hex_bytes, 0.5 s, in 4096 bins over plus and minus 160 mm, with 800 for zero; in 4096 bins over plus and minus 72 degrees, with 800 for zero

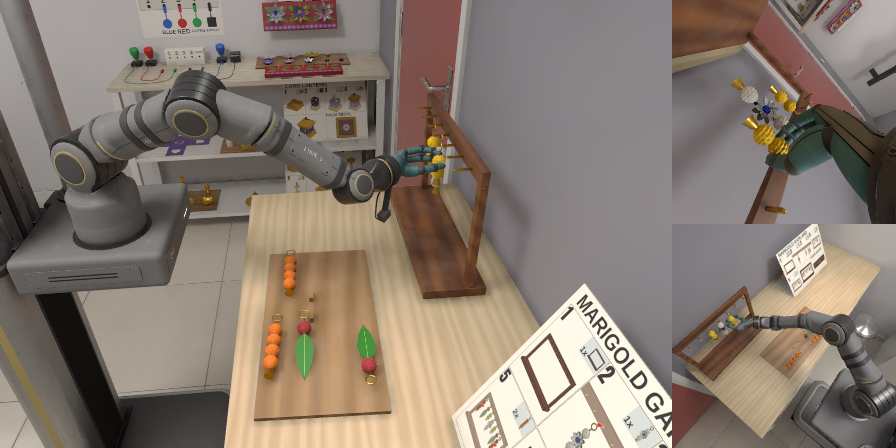R 200 471 956, 100 2 8, -8 -6 100, 21, tips 14 22 104, 18 56 105, 4 55 105. Base. Camera 703, -1 55 84, 100 2 0

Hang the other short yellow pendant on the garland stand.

83E7FF881800800800EC67EA801800800800800800800800800800800
